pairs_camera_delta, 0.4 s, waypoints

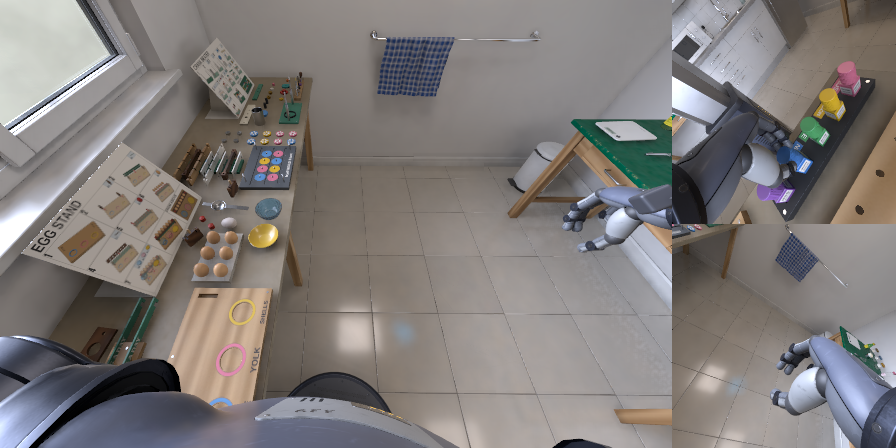R 436 20 439, 0 61 79, 16 -78 60, 29, tips 15 25 124, 23 69 125, 6 69 125, -10 40 66, -22 39 59. L -266 595 365, -1 62 78, -89 -36 27, 18, tips 16 -30 124, 24 -63 125, 5 -65 125, -10 -43 55, -22 -42 51. Base. Head 9 53. Camera 1523, 0 -61 -79

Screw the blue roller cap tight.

R: position x=+0 y=+0 z=+0 grip=-1 thumb thumb_x=+0 thumb_y=+0 thumb_z=+0 index index_x=+0 index_y=+0 index_z=+0 middle middle_x=+0 middle_y=+0 middle_z=+0 ring ring_x=+0 ring_y=+0 ring_z=+0 little little_x=+0 little_y=+0 little_z=+0 | L: position x=+2 y=+0 z=+1 rotation rx=+0.0 ry=+14.7 rz=+19.2 grip=-15 thumb thumb_x=+0 thumb_y=-19 thumb_z=-7 index index_x=-1 index_y=+8 index_z=-2 middle middle_x=+0 middle_y=+11 middle_z=-5 ring ring_x=+0 ring_y=+0 ring_z=+0 little little_x=+0 little_y=+0 little_z=+0 | base forward=+0 left=+0 turn_left=+0.0
